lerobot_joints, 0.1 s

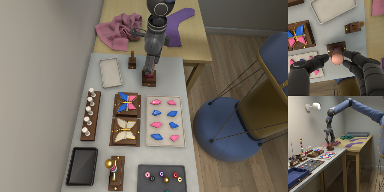R joints 123 26 -120 108 -68 23 -76, 734 -102 103, 0 0 -100, -43 -90 0, 40, tips 0 -32 176, 15 31 178, -15 31 178. Torso joints 542. Camera 873 327 637, -14 -47 -87, -98 18 6
{"j1.pos": 122.9, "j2.pos": 26.3, "j3.pos": -120.3, "j4.pos": 108.0, "j5.pos": -67.6, "j6.pos": 22.8, "j7.pos": -76.0, "grip.pos": 26, "thumb_x.pos": 0.0, "thumb_y.pos": -31.6, "thumb_z.pos": 176.4, "index_x.pos": 15.2, "index_y.pos": 30.5, "index_z.pos": 178.1, "middle_x.pos": -15.2, "middle_y.pos": 31.0, "middle_z.pos": 178.5, "t1.pos": 542.3}

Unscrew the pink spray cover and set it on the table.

{"j1.pos": 122.6, "j2.pos": 26.5, "j3.pos": -119.8, "j4.pos": 107.9, "j5.pos": -68.1, "j6.pos": 22.7, "j7.pos": -53.7, "grip.pos": 26, "thumb_x.pos": 0.0, "thumb_y.pos": -32.2, "thumb_z.pos": 176.4, "index_x.pos": 15.2, "index_y.pos": 30.2, "index_z.pos": 178.1, "middle_x.pos": -15.2, "middle_y.pos": 31.0, "middle_z.pos": 178.5, "t1.pos": 543.5}
